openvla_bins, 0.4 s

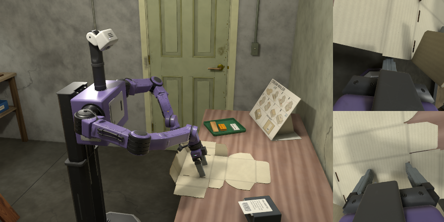R 190 296 1633, 34 89 29, -22 38 -90, 94. L 120 248 1874, 43 90 -11, -23 0 -97, 0. Base. Camera 1736, -3 -93 -38

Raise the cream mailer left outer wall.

128 128 128 128 128 128 255 131 93 111 128 128 128 1 128 128 128
